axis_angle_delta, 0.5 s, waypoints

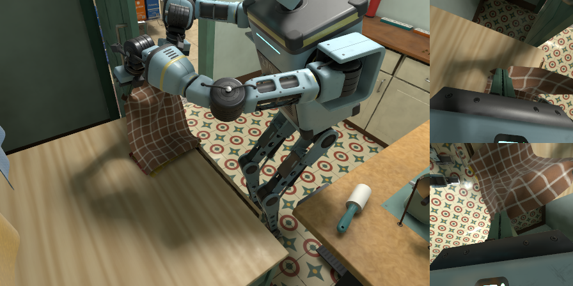R 457 -177 435, 20 2 -98, 96 19 20, 2. L 631 -98 426, 27 -39 -88, -90 -42 -9, 1. Base. Camera 649 806 974, -27 -68 -68, -94 34 4

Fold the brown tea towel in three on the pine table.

right position: -1.2 2.6 -2.9; rotation: -0.29 -0.81 0.51 0.6; gripper: 0.0
left position: -1.0 2.4 -2.7; rotation: 0.81 0.58 0.07 6.9; gripper: 0.0
base: 0.0 0.0 0.0
